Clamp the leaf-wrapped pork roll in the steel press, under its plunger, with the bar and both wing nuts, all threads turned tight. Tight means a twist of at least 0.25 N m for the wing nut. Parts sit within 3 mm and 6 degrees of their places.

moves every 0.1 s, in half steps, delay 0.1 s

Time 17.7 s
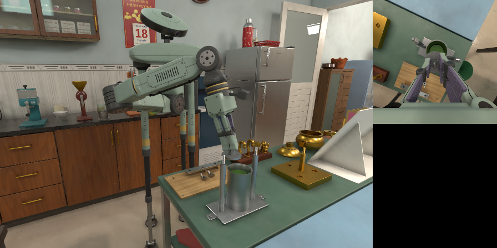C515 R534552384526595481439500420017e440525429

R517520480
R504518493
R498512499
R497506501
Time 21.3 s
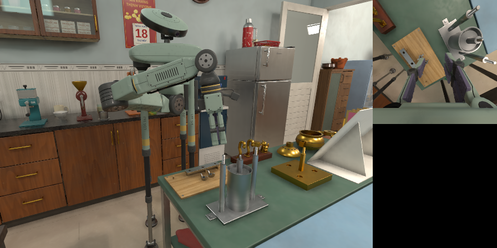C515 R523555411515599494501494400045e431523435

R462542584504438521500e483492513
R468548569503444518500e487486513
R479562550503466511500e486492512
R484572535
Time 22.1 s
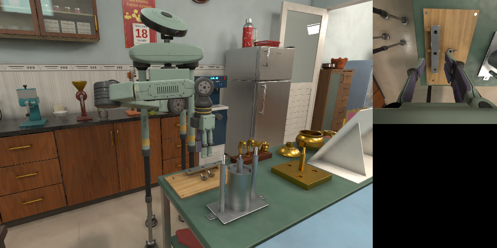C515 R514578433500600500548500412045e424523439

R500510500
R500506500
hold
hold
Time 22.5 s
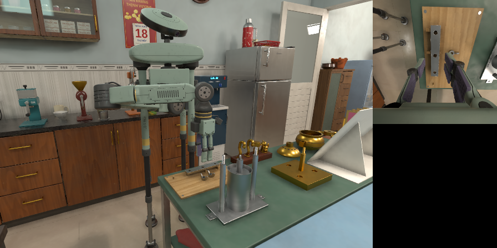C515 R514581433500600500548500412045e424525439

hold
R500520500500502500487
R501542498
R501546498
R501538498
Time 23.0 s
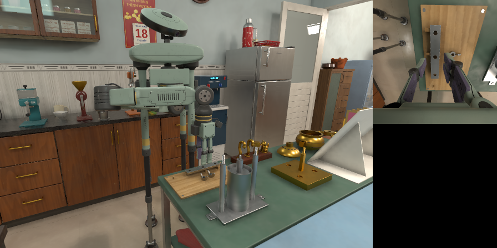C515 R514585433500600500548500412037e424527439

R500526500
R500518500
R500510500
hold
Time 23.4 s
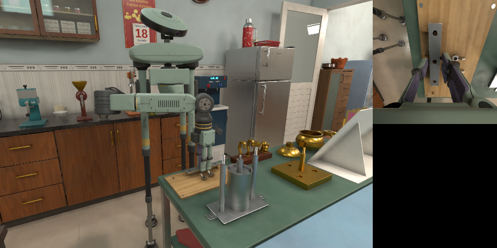C515 R514591433500600500547500412032e424530438

hold
R500500500500500500483
hold
hold
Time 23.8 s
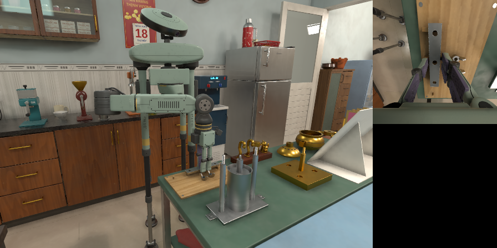C515 R514592433500600500548500412026e424530438

hold
hold
hold
hold
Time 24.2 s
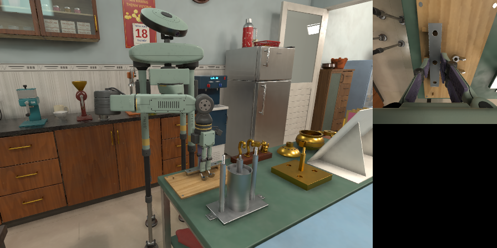C515 R514592433500600500548500412024e424530438

hold
R502468501
R500432500
R501402494
R506394485
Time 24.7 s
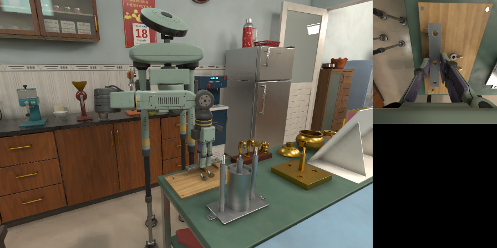C515 R514585433500600500548500412024e424527439

R513398466
R521406445
R530420427
R533432417
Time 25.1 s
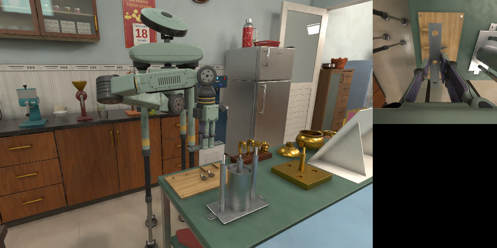C515 R517562425500600500548500412024e430516437

R536438412
R535444409
R538448404
R540458405
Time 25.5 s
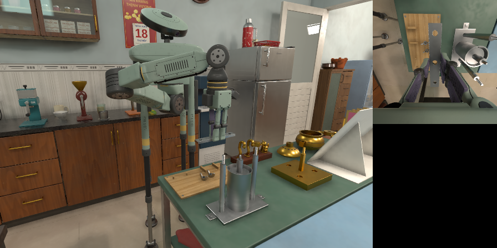C515 R524551408500600501547501412024e440512433

R547470402
R547486405
R543502421
R530514446
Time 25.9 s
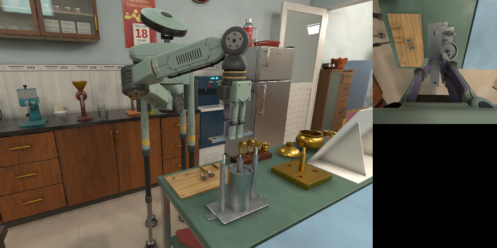C515 R534544387500600501548501412024e459510427

R515518471
R504518489
R499512497
R500506500
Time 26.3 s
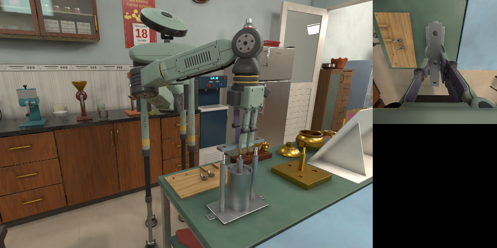C515 R536547381500600500548500412024e462511426

hold
hold
hold
R500506500499500502500
R498512499498500503500
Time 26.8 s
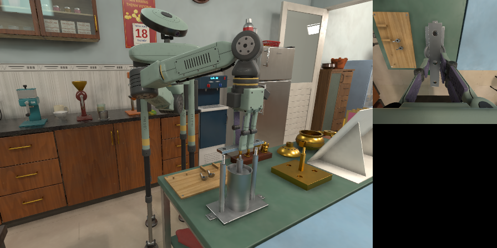C515 R536548381500600500547500412024e462512426

R498514499
R499512502
R499514502
R500516500
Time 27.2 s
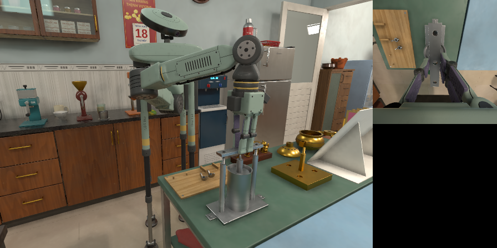C515 R536551381498600499548500412024e461512426

R500520500
R500524500
R500522500
R498516499
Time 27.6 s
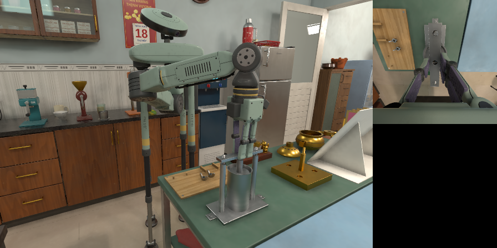C515 R536555381498600499548500412024e460514425

hold
hold
R500502500
hold
R500504500500500500516
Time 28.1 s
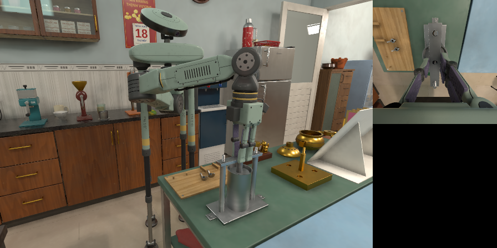C515 R536557381499600499547500412024e460515425

hold
hold
hold
hold
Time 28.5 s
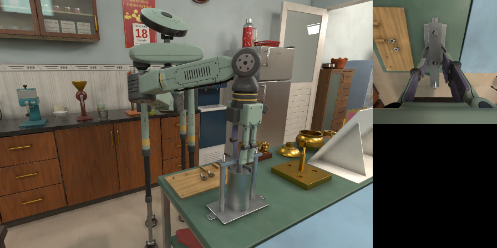C515 R536558381499600499547500412039e460516425

hold
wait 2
R500468500
R500442504500504500483
R491438527500524500500
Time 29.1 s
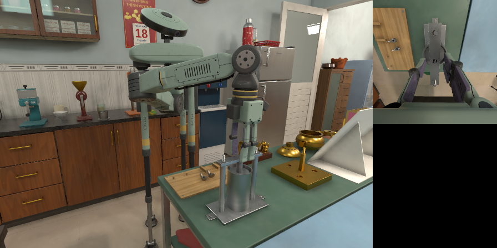C515 R536554381499600499547500412040e460515425

R481458552501548498500
R470490573501572498500
R466520589501586498500
R465538593501590498500
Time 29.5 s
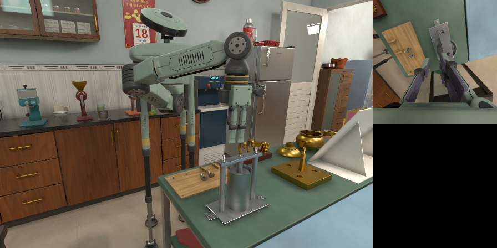C515 R532548393499600499511499401023e454508429

R464544595501590498500
R465550591503588499500e436510525
R468554586503584499500e445522518
R471566576503578499500e451524515
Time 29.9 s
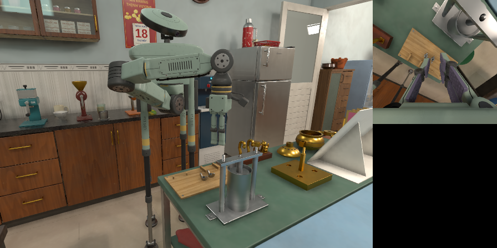C515 R524559414500600499444499417023e437508436

R476574560503562499500e463540504
R486582538503536499500e475554492
R494584518e488550488
R499572506500502500500e496534491
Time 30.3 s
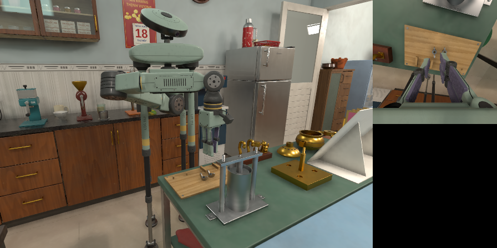C515 R521573422500600500422500437023e432514437

R500558504
R500536500
R500520500
R500510500
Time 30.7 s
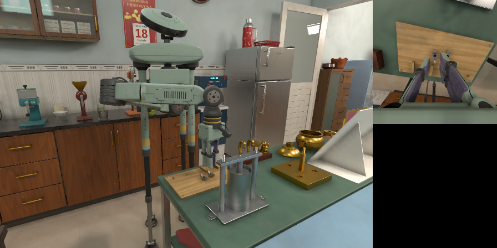C515 R521583423500600500422500437023e431520435

hold
R500502500
hold
hold
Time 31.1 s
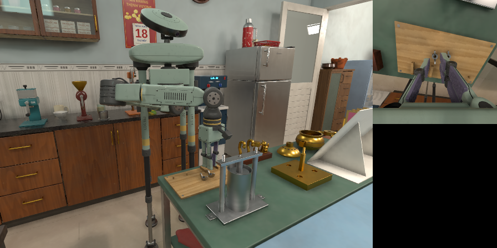C515 R521585423500600500422500437023e431521435

hold
R500518500500496500503
R501536498500494500500
R501542498
R500536500
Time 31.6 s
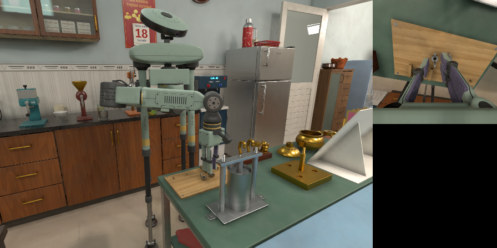C515 R521589423500600500424500435026e431522434

R500526500
R500518500
hold
hold
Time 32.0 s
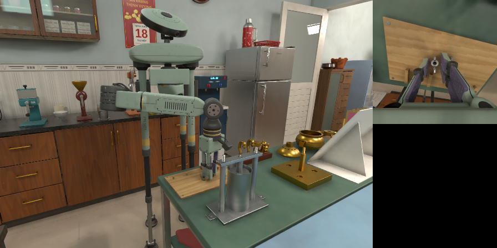C515 R521595423500600500424500435026e432525434

hold
R500500500500500500482
hold
hold
hold
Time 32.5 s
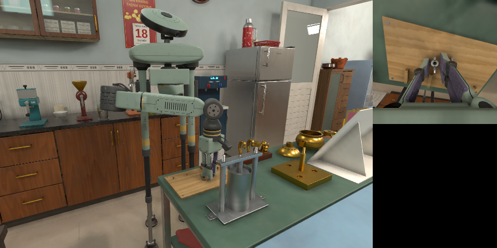C515 R521595423500600500424500435020e432525434

hold
hold
hold
hold
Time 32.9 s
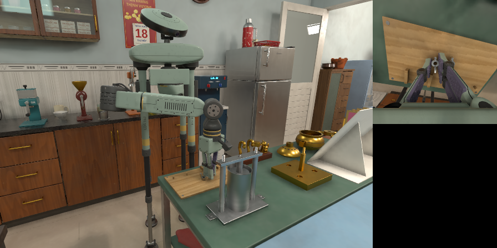C515 R521595423500600500424500435015e432525434

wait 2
R502468501
R502434501500492500500
R500406500500458500500
R501396498502420501500
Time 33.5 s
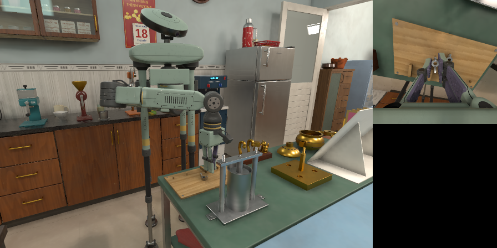C515 R521586423500600499427500431014e432522434

R513396487502402501500e518488492
R524404475499398502500e537494480
R535416465499396502500
R544428457499392502500e559474479
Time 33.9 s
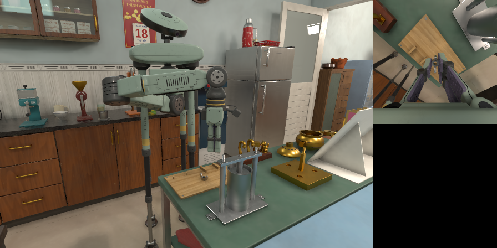C515 R524565420500600499487500401014e435519434

R554436448502390501500e568470480
R558438441500392500500e577482476
R560442438498392499500e577474483
R558450434498396499500e577474488
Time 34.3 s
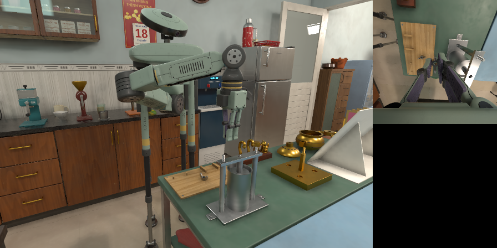C515 R535551409500600501561501420014e449515428

R558460425498406499500
R555478419498422499500
R544500431497444501500
R530512450497462501500
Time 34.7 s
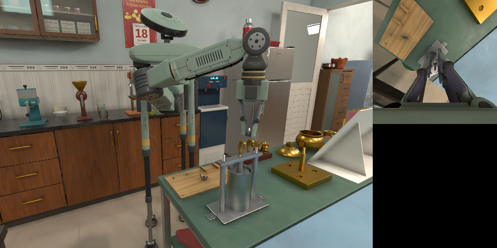C515 R547544392500600501597501474014e469513425

R515518471496480500500
R504518489498492499500
R499514497
R500508500
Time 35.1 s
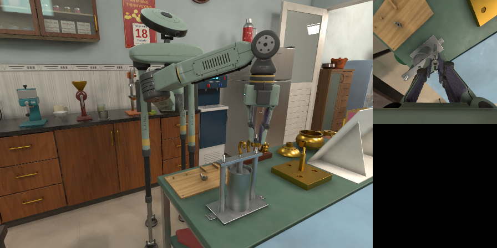C515 R549547388500600500599500484014e471514424

hold
hold
hold
R500506500
R500512500
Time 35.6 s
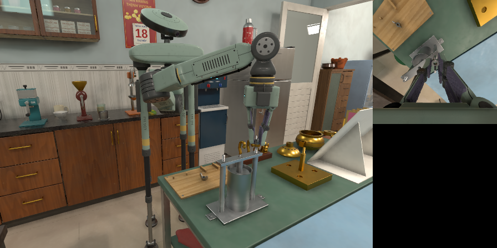C515 R549548388500600500599500484014e471515424

R500514500
R500514500
R500514500
R500516500
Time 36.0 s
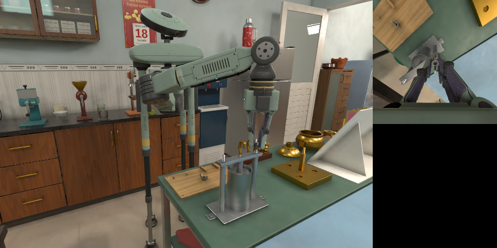C515 R549551388500600500599500484014e471516423

R500516500
R500514500e493492503
R500508500
hold
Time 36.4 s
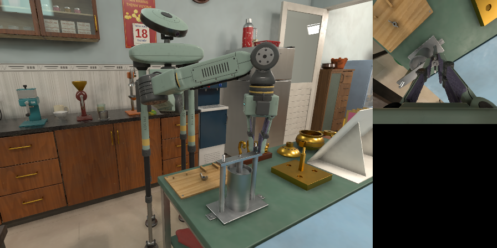C515 R550554388500600500599500483014e470517423

hold
R500502500500544500500
R499502502500586500500
R499502502500606500500
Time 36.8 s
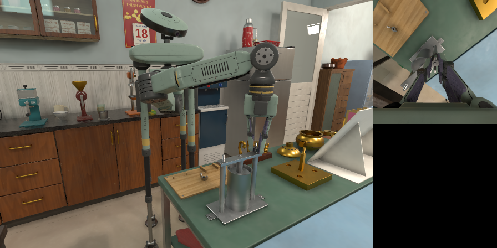C515 R550554388500600500593500464014e469515424

R499502502500608500500
R499502502500610500500
R500502500500608500500
R500502500500608500500
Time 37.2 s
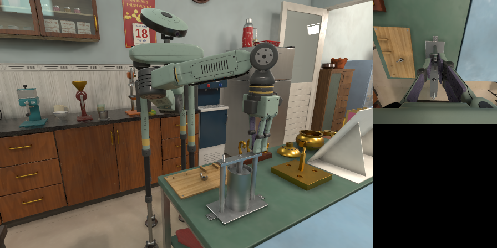C515 R550554388500600500533500406014e469511425

R500502500500610500500
R500502500500610500500
R500502500500602500510
R500502500500566500500
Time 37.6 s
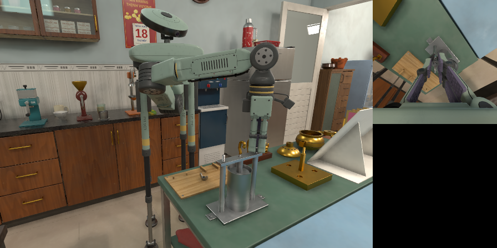C515 R550554388500600500466500406014e469508427

hold
R500498500500504500500
hold
hold
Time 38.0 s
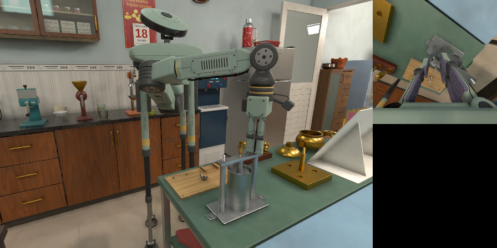C515 R550554388500600500447500415025e469506427

hold
R500492500
R500482500
R502476501
R502474504500500500475
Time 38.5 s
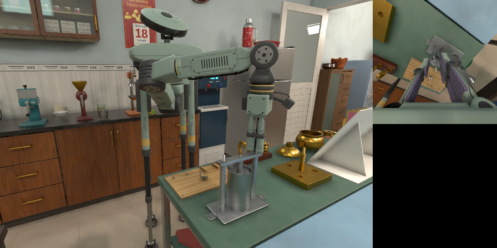C515 R550552388500600500448500415025e470505428

R507480509
R513490513
R517498515
R520500514
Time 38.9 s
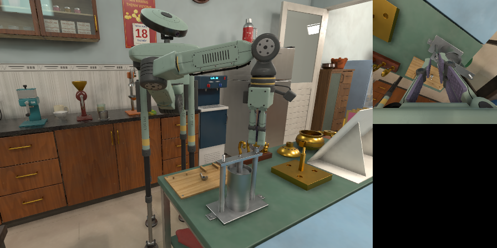C515 R551548390500600500448500415014e471504428

R518504506
R520508498
R526516488
R531518479
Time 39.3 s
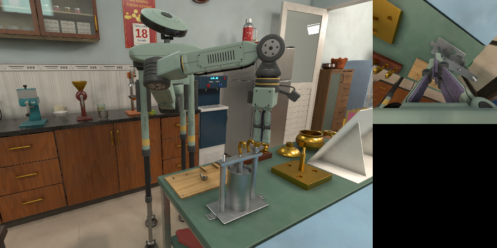C515 R555549391500600500448500415000e474504428

R509512466
R482504457
R455500462
R441500474
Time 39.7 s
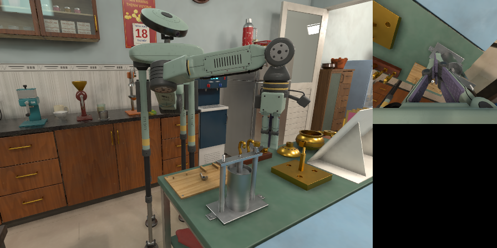C515 R557551385500600500448500415000e478506427

R437502500
R442500524
R462498545
R477500558
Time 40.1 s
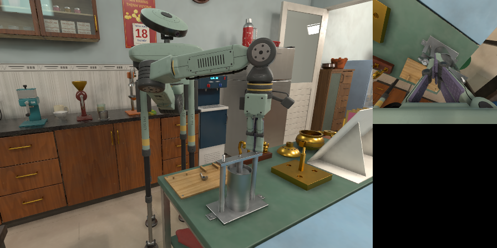C515 R546552384501600500448500415000e467506428

R502500559e481496505
R524500549e508516491
R546500516e540522484
R563500484e566518483
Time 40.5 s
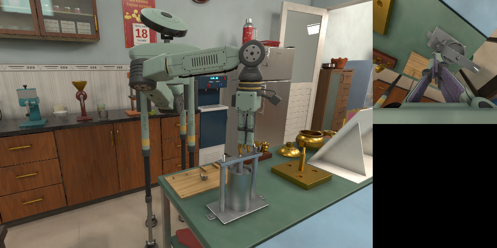C515 R546552396500600499448499415000e464507428

R569500462
R567502458
R528502454
R489502452
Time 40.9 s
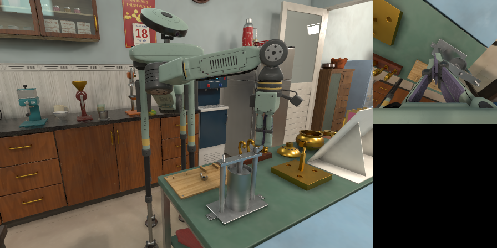C515 R557552390500600500448500415000e476508426

R456500460
R439500473
R437500497
R441500521
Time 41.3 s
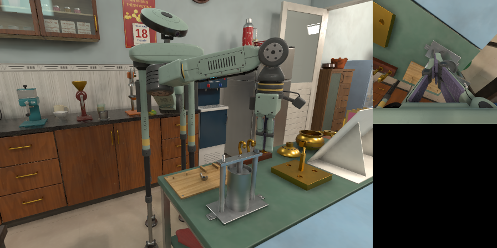C515 R552552383500600500448500415000e474509426

R458500543
R476500556
R502500559
R523500551
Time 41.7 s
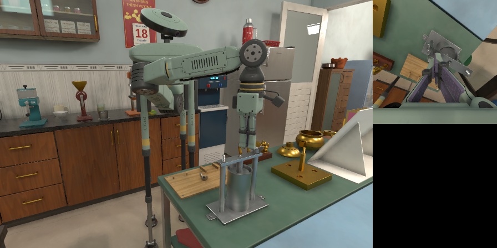C515 R543552390501600499448499415000e462508428

R545500518
R561500483
R569502462
R564502459
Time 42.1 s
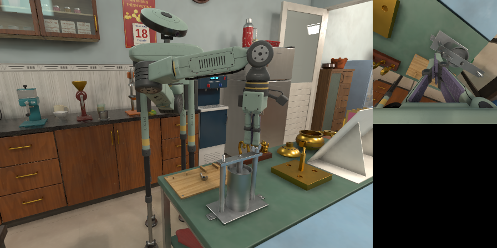C515 R550552394500600500448500415000e468507427

R528502454
R487500451
R456500457
R439500473
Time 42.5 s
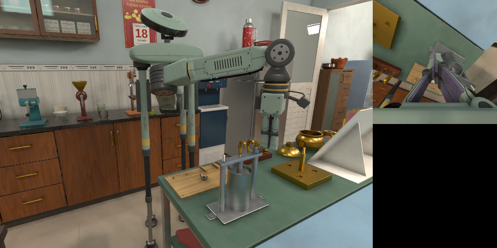C515 R557552386500600501448500415000e479509426

R437502497
R443500522
R460500544
R475500557
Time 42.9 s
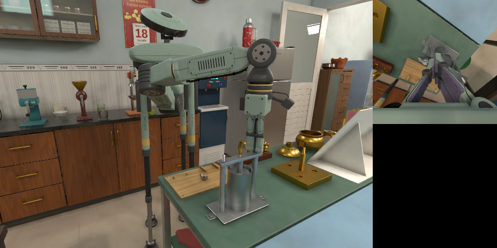C515 R546552384500600500448500415000e467508426

R500500558
R524500549
R546500516
R561500483
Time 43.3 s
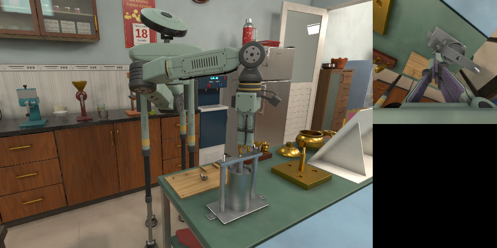C515 R544552395500600499448499415000e461507428

R567500461
R565502457
R529502455
R489500452
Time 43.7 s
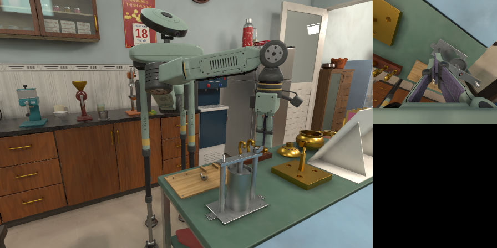C515 R557552390500600500448500415000e476508426

R456500457
R439500473
R436502499
R442498519
